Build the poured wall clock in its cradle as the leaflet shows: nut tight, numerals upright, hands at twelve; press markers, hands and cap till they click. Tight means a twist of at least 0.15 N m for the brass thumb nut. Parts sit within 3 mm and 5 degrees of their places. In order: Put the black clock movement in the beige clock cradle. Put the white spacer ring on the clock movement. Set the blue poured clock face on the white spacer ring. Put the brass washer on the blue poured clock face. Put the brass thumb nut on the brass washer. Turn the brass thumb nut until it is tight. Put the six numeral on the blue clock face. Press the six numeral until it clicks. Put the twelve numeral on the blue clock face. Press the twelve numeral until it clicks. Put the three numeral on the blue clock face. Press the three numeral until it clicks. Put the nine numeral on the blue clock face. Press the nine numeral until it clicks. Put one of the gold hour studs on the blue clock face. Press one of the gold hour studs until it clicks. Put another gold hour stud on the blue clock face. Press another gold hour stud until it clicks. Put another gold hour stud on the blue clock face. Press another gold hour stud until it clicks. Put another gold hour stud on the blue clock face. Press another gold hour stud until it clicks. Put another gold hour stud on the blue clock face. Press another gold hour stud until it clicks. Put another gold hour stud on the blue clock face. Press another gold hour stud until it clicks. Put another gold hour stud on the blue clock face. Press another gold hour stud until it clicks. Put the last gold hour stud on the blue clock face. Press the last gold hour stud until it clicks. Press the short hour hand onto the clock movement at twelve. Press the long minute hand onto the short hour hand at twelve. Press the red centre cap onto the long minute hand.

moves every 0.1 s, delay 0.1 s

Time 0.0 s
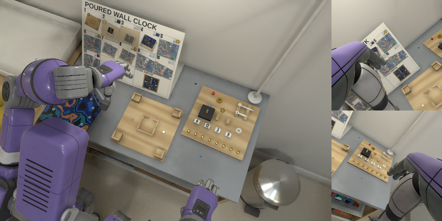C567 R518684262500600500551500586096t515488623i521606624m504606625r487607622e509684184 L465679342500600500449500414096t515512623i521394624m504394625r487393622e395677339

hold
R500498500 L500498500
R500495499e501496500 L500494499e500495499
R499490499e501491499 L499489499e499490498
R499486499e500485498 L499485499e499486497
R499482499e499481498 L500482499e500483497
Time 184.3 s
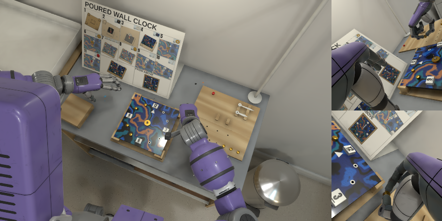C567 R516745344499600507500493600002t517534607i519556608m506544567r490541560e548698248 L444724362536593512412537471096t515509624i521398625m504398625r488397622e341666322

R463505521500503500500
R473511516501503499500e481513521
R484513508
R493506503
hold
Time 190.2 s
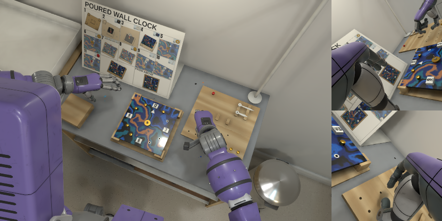C567 R535747335500600510494490599011t517528607i517566608m506543574r490540566e555688235 L444724362536593512412538471096t515509624i521398625m504398625r488397622e341666321

R543501472499497501500
R541502473499496500500
R533509479
R520516488499498500500
R510513494
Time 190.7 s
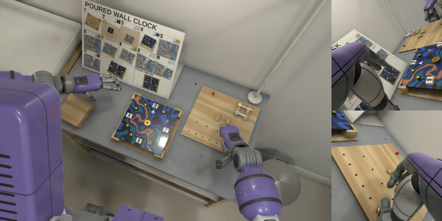C567 R556749321499600508488492599011t517528607i517566608m506543574r490540566e558676225 L444724362536593512412538471096t515509624i521398625m504398625r488397622e341666321

hold
hold
hold
hold
R499510500
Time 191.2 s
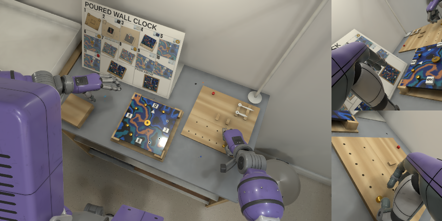C567 R559752320499600507487493599011t517528607i517566608m506543574r490540566e558677225 L444724362536593512412538471096t515509624i521398625m504398625r488397622e341666321

R499519500
R500518500
R500510500
R500504499
hold
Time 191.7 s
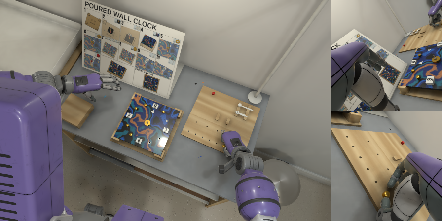C567 R559758320499600507487493599011t517528607i517566608m506543574r490540566e557680226 L444724362536593512412537471096t515509624i521398625m504398625r488397622e341666321

R500501500
hold
R500501500
hold
Rt501500500
Rt500501500i500497500
Rt501504500i501494500
Rt500504500
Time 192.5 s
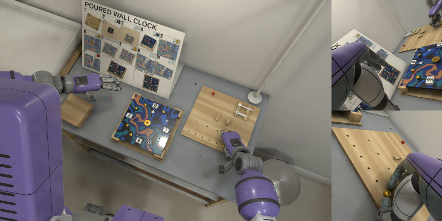C567 R559758320499600507487493599010t517529606i517565608m506543574r490540566e557680226 L444724362536593512412538471096t515509624i521398625m504398625r488397622e341666322

Ri501494499
Ri501494499
Rt500502500i500495500
Rt500503500i499500500
Rt500500499i500499499
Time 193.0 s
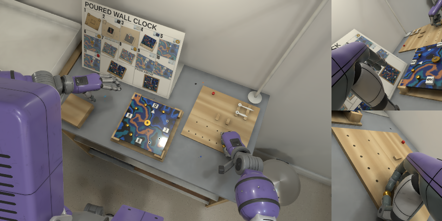C567 R559758320499600507487493599002t517533606i519557608m506543574r490540566e557680226 L444724362536593512412538471096t515509624i521398625m504398625r488397622e341666321

R500500500t501501499i501497498m500500497r500500497
R500497500i501495498
R500492500t500502500i500496499m500500497
R500487500i500498499m500500497r500500497
R498483501500502500500
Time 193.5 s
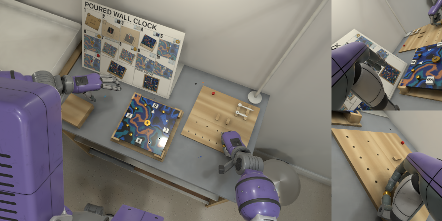C567 R559757320499600507487493599001t518533606i519556608m506543571r490540563e557680226 L444724362536593512412537471096t515509624i521398625m504398625r488397622e341666322

R489477505500507500500r499501498
R478472509499513500500
R467481513499518500500
R462492517500522500500
R457500519500525500500
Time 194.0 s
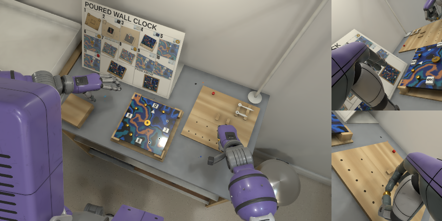C567 R550746323500600506504494600001t518534607i518557608m507543569r490541560e558676225 L444724362536593512412538471096t515509624i521398625m504398625r488397622e341666322

R454500521501528500500
R449499523501531500500
R448499523500531500500t500502498i501497498m500501499r500500499
R448500523500530500500
R447501523499530499500m500500498
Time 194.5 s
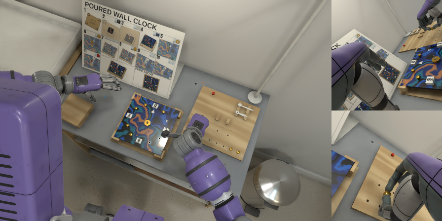C567 R525745334503600506553493584001t518534606i519557608m507544568r490541560e547701243 L444724362536593512412537471096t515509624i521398625m504398625r488397622e341666322

R452504520499527499500t500501499m500500499
R462512515499521499500
R476514509499513499500
R489507504500505500500
R497502501500501500500i500497499
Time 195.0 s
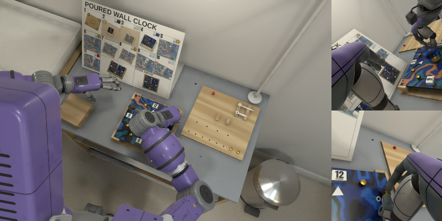C567 R504749343506600504584493554001t518534606i519557608m507544567r490541560e522717267 L444725362536593512412537471096t515509624i521398625m504398625r488397622e341666322

hold
R500500500m500500501
R500500500r500500501
R500502500
R500504500
